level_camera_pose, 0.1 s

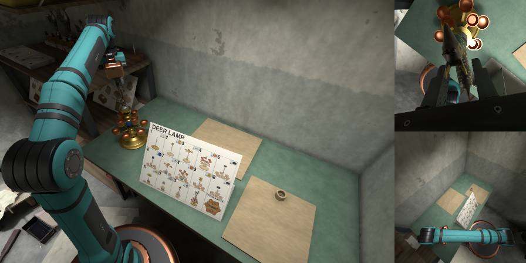R -357 425 794, 0 100 0, 91 0 42, 34. Camera 805, 2 67 74, 100 -2 0
R411606449500600500591500542034

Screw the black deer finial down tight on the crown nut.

R407603446500600500587500550000
